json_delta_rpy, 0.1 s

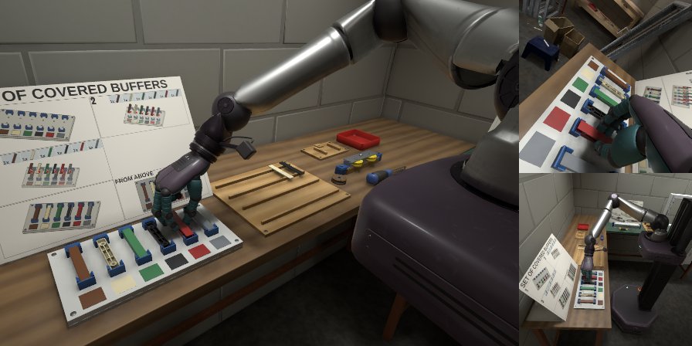R 470 251 29, 0 5 -100, -7 100 5, 10, tips 15 34 124, 23 58 125, 6 59 125, -10 43 56, -22 42 51. Base. Camera -33 405 398, 74 -50 -45, -53 -85 6

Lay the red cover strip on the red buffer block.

{"arm": {"position": {"x": 0.0, "y": -0.1, "z": -0.5}, "grip": 0.00, "thumb": {"thumb_x": -0.3, "thumb_y": -3.6, "thumb_z": 1.4}, "index": {"index_x": -0.4, "index_y": 1.1, "index_z": 0.1}}}
